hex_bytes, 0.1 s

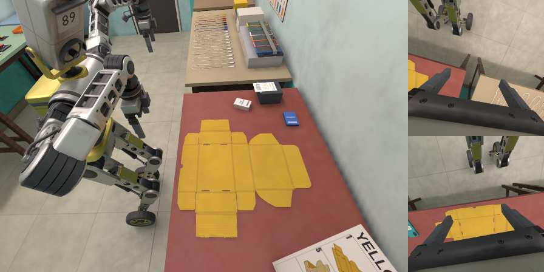R -240 467 464, 0 100 0, -7 0 100, 110. L -295 435 985, 0 100 0, -7 0 100, 110. Base. Camera 731, -5 77 64, 100 7 0

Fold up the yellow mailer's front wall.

8008008008008008000008008008008008008000009097FC78D
